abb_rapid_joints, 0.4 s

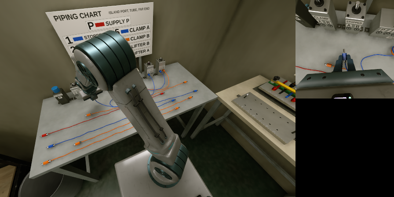R joints -36 25 -11 109 0 23 12, 570 238 91, 39 11 -91, 26 -97 0, 14. Torso joints 480. Base. Head -24 49. Camera -5 118 638, 60 -27 -76, -41 -91 0
MoveAbsJ [-35.7,25.2,-10.9,108.7,-0.5,22.9,12.4], vmax, fine, tool0;
g_MoveTo 13.5;
Set_torso [480.0];
Set_base [0.0,0.0,0.0];
Set_head [-24.1,49.2];

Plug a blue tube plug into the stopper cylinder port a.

MoveAbsJ [-41.2,34.3,-18.8,98.3,-0.4,26.7,26.5], vmax, fine, tool0;
g_MoveTo 0.3;
